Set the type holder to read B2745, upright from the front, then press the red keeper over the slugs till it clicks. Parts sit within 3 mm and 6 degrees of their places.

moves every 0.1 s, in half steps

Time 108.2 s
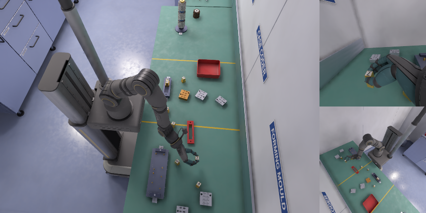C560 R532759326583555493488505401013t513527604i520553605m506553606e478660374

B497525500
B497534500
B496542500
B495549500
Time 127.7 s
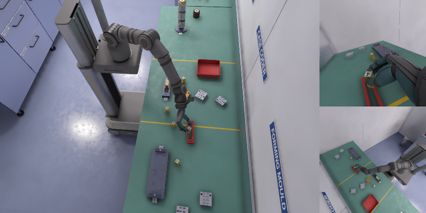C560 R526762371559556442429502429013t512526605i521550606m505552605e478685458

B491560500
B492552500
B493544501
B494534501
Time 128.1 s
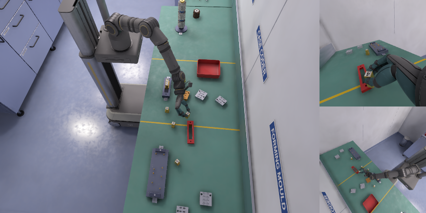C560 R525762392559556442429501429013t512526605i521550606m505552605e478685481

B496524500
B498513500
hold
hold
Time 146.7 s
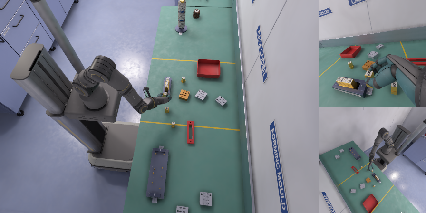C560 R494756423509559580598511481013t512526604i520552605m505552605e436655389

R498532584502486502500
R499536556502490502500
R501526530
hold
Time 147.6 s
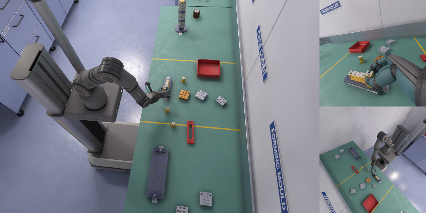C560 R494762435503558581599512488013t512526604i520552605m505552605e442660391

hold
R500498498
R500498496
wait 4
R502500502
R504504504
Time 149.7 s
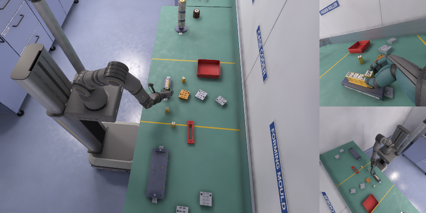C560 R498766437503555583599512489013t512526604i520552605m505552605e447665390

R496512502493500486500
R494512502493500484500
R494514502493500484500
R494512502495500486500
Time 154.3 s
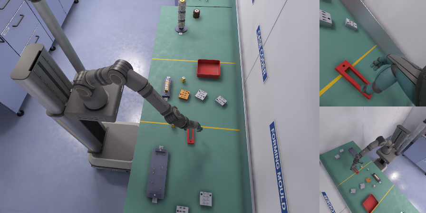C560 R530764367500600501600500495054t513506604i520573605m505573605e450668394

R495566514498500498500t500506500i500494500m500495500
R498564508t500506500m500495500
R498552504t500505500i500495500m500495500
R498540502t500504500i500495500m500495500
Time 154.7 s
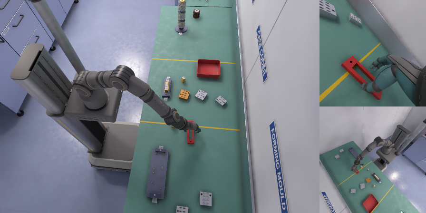C560 R530775369500600500600500495043t513512604i520567605m505568605e452673389

R500524500t500504500i500495500m500495500
Rt500504500i500496500m500495500
R500504500t500504500i500501500m500495500
Rt500499500i500501500m501500500
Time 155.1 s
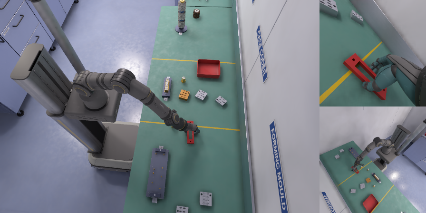C560 R530777369501600500600499495036t513514604i520563605m505563605e452674387

Rt500506499i500497499m500498499
Rt501512498i499493499m500495498
Rt501517497i499492499m500493498
Rm500493498
Rt501516497i499492499m500492498
hold
R500496500
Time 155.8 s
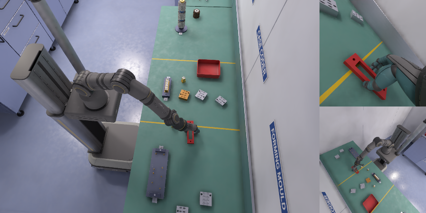C560 R529778369501600500600499495033t513516604i520562605m506562605e452674387

R502480500m499492498
R504458504500502500500
R509434520500506500500
R512418541500512498500
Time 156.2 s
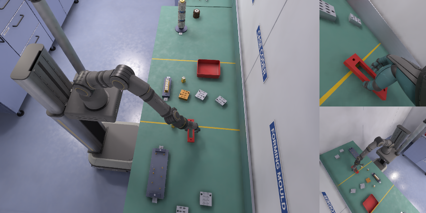C560 R530772370501600500600499493033t513516604i519562605m505562605e452672390

R513410571498518496500
R510412595498520494500
R499420614498520494500
R486432625498518492500
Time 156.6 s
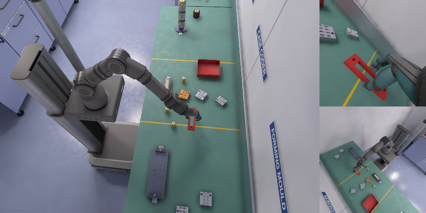C560 R532760382503600499599497485033t513516604i519562605m505562605e448663404

R472446631500514492500
R460458634498510492500
R446470632498506494500
R438480631498504494500e437466573
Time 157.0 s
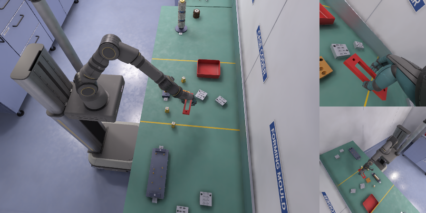C560 R526752405508600497597492478033t513516604i519562605m505562605e440655418

R430488627
R424496625500498496500
R418504620500494496500
R412512616500492494500
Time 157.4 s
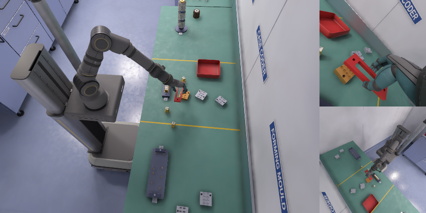C560 R514751424510599497597489479033t513516604i519562605m505562605e431651426

R409520612498490494500
R409528608498488496500
R415536596498488496500
R426540579500488498500
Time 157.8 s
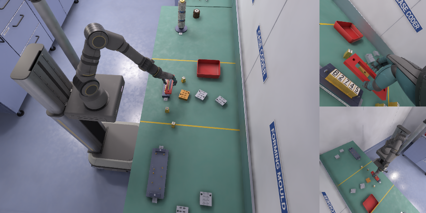C560 R502755439513599497598487484033t513516604i519562605m505562605e426649428

R443542557
R462540536502494500500
R479530519
hold
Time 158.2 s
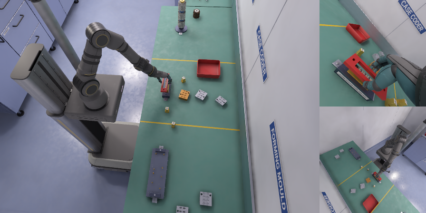C560 R495761447514599498598486487033t513516604i519562605m505562605e427650431

hold
hold
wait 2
R504502498500498498500
R508504498502498498500
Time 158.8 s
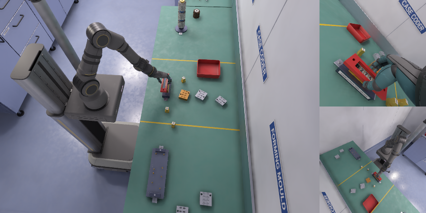C560 R494762447514599498598486488033t513516604i519562605m505562605e427651432

R512508499
R512508497504498498500
R512510497
R510510496
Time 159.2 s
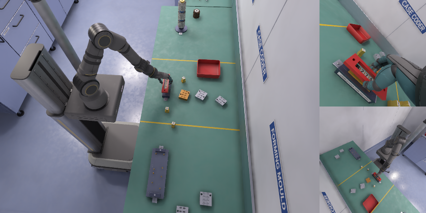C560 R496763447515599499598485489033t513516604i519562605m505562605e429652432

R510512496
R510512496500500504500
R508512496501500512500
R506512498501500518500
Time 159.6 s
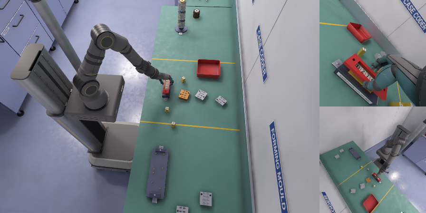C560 R497766447513599500599487489033t513516604i519562605m505562605e431653432

R504512498503500520500
R504512498503500518500e501506514
R502514498503500514500e503508512
R502514498e506510510
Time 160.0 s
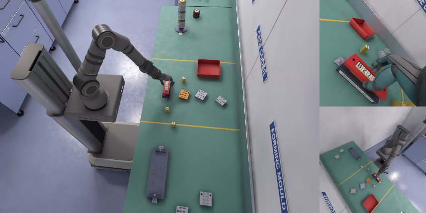C560 R498768447503600501599497489033t513516604i519562605m505562605e432654434

R502514498e510510504
R500514498500500502500e512510503
R500514498
hold
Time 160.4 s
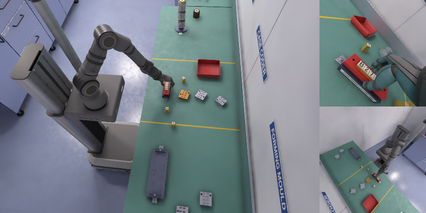C560 R498770447501600501599499489033t513516604i519562605m505562605e433656434

hold
Rt500516496i500492498
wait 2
R500502498t501524493i499488497m500489497
R500506498t504539484i498480494m500481493
R500512498t506547475i497475491m499476490
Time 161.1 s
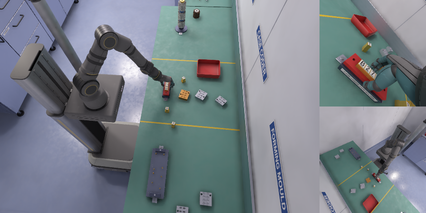C560 R498771447501600501599499488032t512516604i520561605m505561605e434656434

R500518498i497475491
R502522498t506547474i497474491m499475490
R502524498
R502524496t508547474m502475489
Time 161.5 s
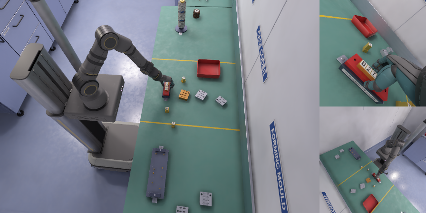C560 R498771447502600501599498489031t511517604i517561605m501561605e435657434

R500524494
hold
hold
R500502496
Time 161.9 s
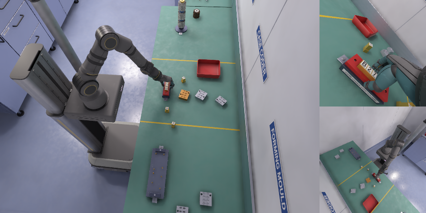C560 R498772447502600502599498490031t510516604i515560604m499559604e435657434

R500502492t506540483i502479493m505481492
Rt502515497i501493499m502494498
R498504492t500499500i499500500m499500500
Rt499499500i498501500m498501500
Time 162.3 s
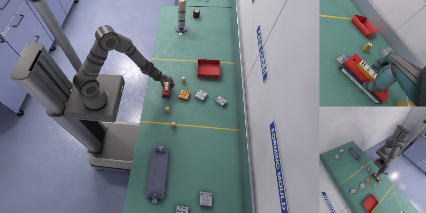C560 R498771447501600501599499489034t511514604i516561605m500560604e435657434

Rt499499500i499502500m498501500
Rt499499500i499502500m499502500
R498500496t500495499i500506500m500506500
R498484496t501494500i502508501m502510501
R498464496t502496500i504507500m505510501
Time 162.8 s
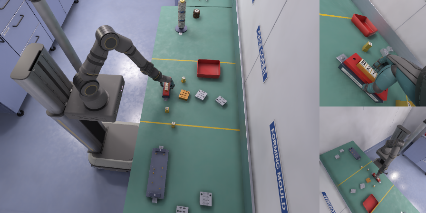C560 R498772447501600501599499489045t510509604i516567605m499567604e435656434

R492436496t502495500i503510500m504511500
R482414491t501494500i502510500m504509500e428450489
R465398484i501506500m503504500e411438468
R449394480i501500500
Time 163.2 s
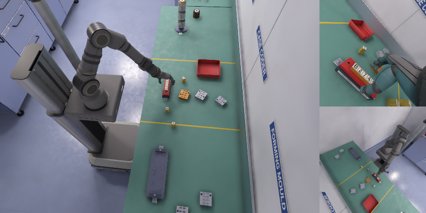C560 R496760446501600501599499489062t512503604i519578605m504578605e425650432

R435406475t501499500m501499500
R431426473
R437448475
R449464480
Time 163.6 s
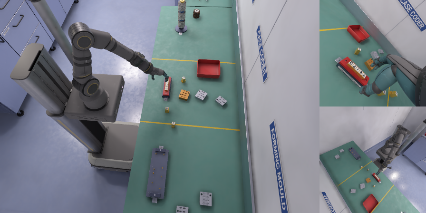C560 R486747442502600502599498489062t513502604i520577605m505577605e412641420

R467480486
R482490491
R492496496500500502500
hold
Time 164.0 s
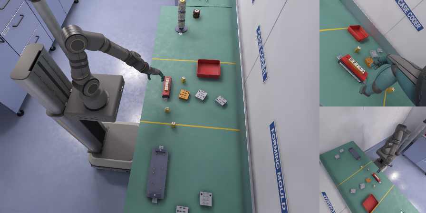C560 R482744441501600501599499489062t513502604i520577605m505577605e408640416

R500500498
hold
hold
hold
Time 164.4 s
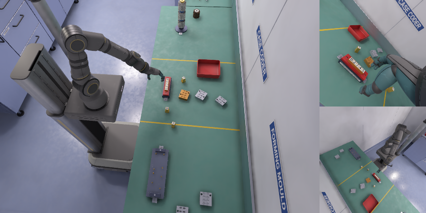C560 R481744441501600501599499489062t513502604i520577605m505577605e408640416

hold
hold
hold
hold
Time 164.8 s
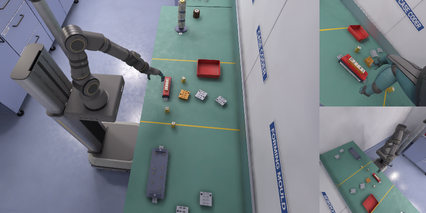C560 R482744441501600501599499489062t513502604i520577605m505577605e408640416

hold
hold
hold
hold
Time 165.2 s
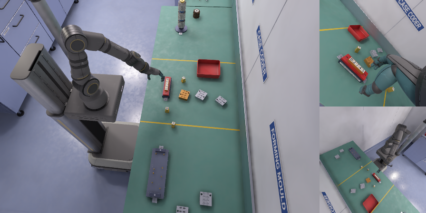C560 R482744441501600501599499489062t513502604i520577605m505577605e408640416

done
